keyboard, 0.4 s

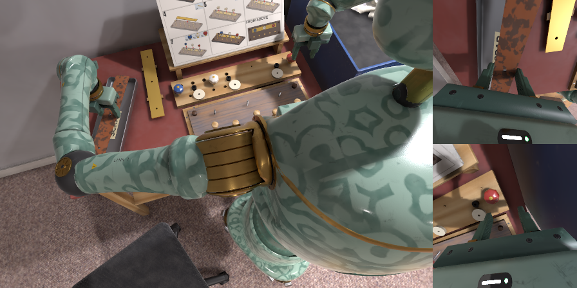R 286 774 659, 0 100 1, 99 0 12, 54. L -366 763 430, 0 100 -1, 99 0 -14, 46. Base. Camera 865, -2 92 38, 100 3 0

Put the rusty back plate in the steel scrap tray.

L> a14 f27 s1 q2 x10
